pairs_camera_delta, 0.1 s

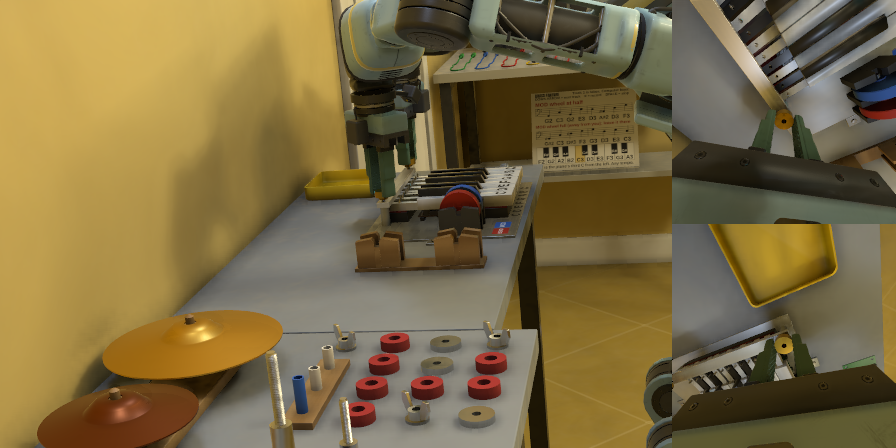R 124 -119 1952, 11 96 26, 39 -29 88, 23. L 72 -57 1750, 11 96 26, 50 17 -85, 24. Base. Camera 468, -11 -96 -26

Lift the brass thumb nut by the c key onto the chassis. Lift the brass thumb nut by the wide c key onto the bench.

R: position x=+0 y=-2 z=+0 rotation rx=-3.2 ry=-26.9 rz=-7.3 grip=-9 | L: position x=+0 y=-3 z=-1 rotation rx=-2.7 ry=-26.9 rz=-7.4 grip=-10 | base forward=+0 left=+0 turn_left=+0.0
